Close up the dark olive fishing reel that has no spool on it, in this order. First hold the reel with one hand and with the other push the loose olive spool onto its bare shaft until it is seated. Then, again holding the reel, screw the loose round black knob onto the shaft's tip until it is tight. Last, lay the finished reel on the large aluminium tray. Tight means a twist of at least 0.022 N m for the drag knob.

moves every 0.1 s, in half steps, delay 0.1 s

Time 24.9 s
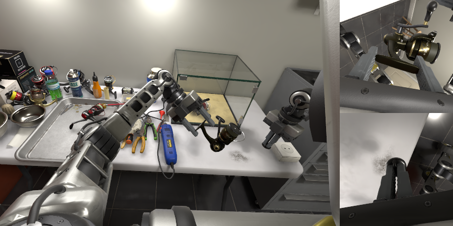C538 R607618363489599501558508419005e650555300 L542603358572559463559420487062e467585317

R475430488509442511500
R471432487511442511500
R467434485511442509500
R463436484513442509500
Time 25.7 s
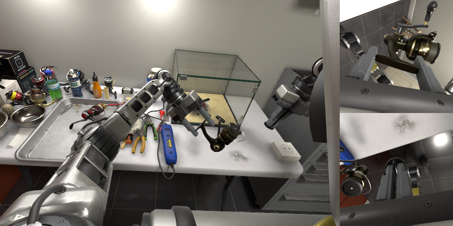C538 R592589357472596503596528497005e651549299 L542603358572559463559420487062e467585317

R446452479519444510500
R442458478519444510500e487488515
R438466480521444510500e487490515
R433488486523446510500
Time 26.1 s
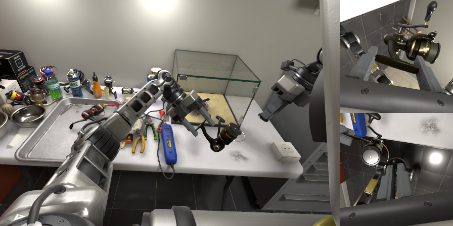C538 R579579352464593504585531542005e648547302 L542603358572559463559420487062e467585317

R437512490523450508500
R450532495516466505500
R468536501506486503500
R484524500502496502500
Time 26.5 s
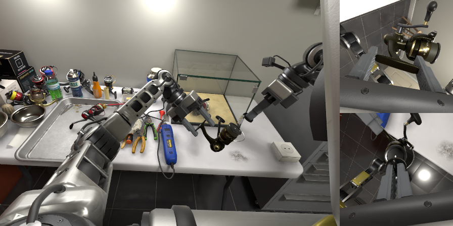C538 R568581351458591504567527569005e646549305 L542603358572559463559420487062e467585317

hold
hold
R500500500
R500504502
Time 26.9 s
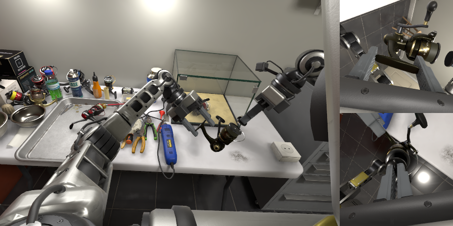C538 R566584351457590504565527571005e645551305 L542603358572559463559420487062e467585317

R496520500
R492534499
R490532499
R492520499
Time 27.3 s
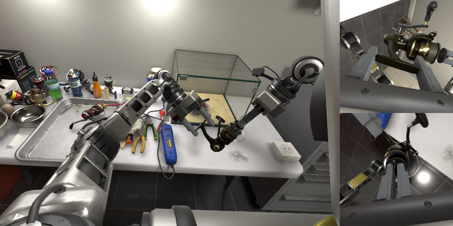C538 R564590351457590504565528570005e644553306 L542603358572559463559420487062e467585317

R496510500
R498504500498502500500
R498502500492516499500
R498502500484536500500
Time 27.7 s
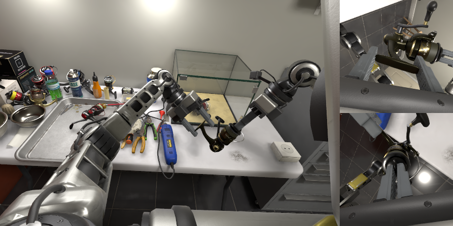C538 R564591351457590504569529566005e644554306 L541603358571560463560421487062e467585317

R498502500470564503500e500490500 Le500502500
R498502500459588504500
R498500500453598504500
R496500500453600504500
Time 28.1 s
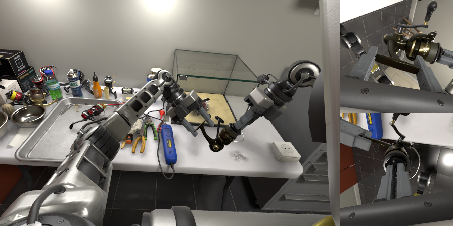C538 R564591351457590504590542507005e644552306 L541603358571560463560421487062e466585317

R496500500453600504500
R498502502453600504500e500488502
R498502502453600506500
R498502502453600506500
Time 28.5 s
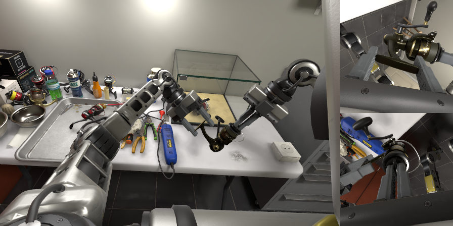C538 R563591351457590505564534431005e644550306 L541603358571560463560421487062e466584317

R498502502453600504500
R498500502453600504500e498486502 Le502504500
R500502502453602506500
R500502502453602506500
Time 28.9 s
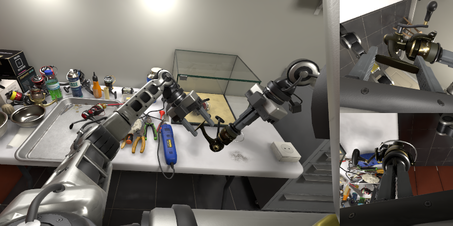C538 R563591351457590504496503400005e644548306 L541603358571560463560421487062e467585317

R500500502453600504500
R500500502453598504500
R500502502453600504500e498484500
R502502502453600504500
